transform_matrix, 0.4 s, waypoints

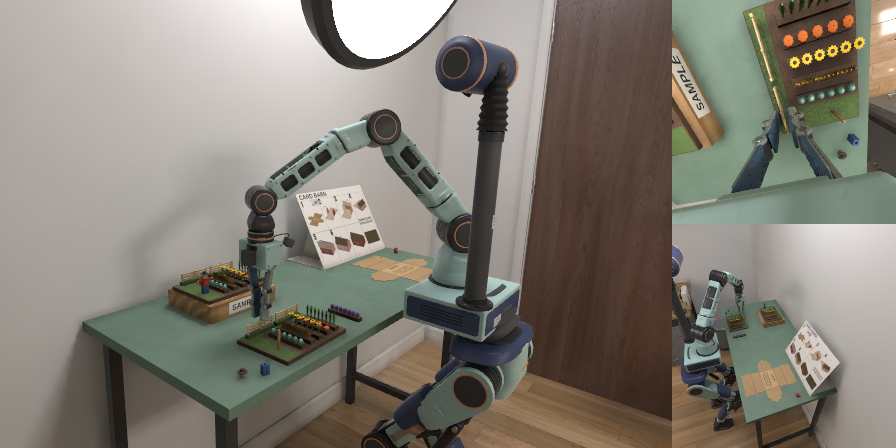R 347 446 76, 0 0 -100, -100 -2 0, 16. Base. Camera -480 1224 554, 60 -77 -22, -79 -62 3
matrix: 0.024 -1.000 0.003 0.347 -1.000 -0.024 0.002 0.446 -0.002 -0.003 -1.000 0.076; gripper: 0.016
base: 0.000 0.000 0.000

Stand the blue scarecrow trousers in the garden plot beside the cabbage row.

matrix: -0.143 -0.990 0.005 0.242 -0.990 0.143 0.001 0.534 -0.001 -0.005 -1.000 0.101; gripper: 0.030
